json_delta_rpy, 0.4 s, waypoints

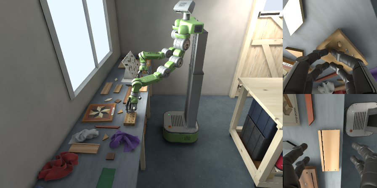R 457 63 923, -1 3 -100, -100 2 1, 104, tips 19 -60 147, 18 60 147, -18 60 147, -18 -60 147. L 532 642 873, 27 26 -93, -70 71 0, 4, tips 18 9 147, 18 -11 147, -18 -8 147, -18 6 147. Base. Camera 283 1769 1729, 11 -85 -51, -99 -10 -5

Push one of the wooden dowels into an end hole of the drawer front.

{"right": {"position": {"x": 0.0, "y": 0.1, "z": 0.1}, "grip": 0.83, "thumb": {"thumb_x": 0.0, "thumb_y": -0.2, "thumb_z": 0.0}, "index": {"index_x": 0.0, "index_y": 0.3, "index_z": -0.1}, "middle": {"middle_x": 0.0, "middle_y": 0.4, "middle_z": -0.1}, "ring": {"ring_x": 0.0, "ring_y": -0.2, "ring_z": -0.1}}, "left": {"position": {"x": -0.2, "y": 0.8, "z": 7.8}, "grip": 0.00, "thumb": {"thumb_x": 0.0, "thumb_y": -7.0, "thumb_z": -2.0}, "index": {"index_x": 0.0, "index_y": 9.0, "index_z": -3.0}, "middle": {"middle_x": 0.0, "middle_y": 6.0, "middle_z": -3.0}, "ring": {"ring_x": 0.0, "ring_y": -7.0, "ring_z": -4.0}}, "base": {"forward": 0.0, "left": -0.1, "turn_left": 0.0}}
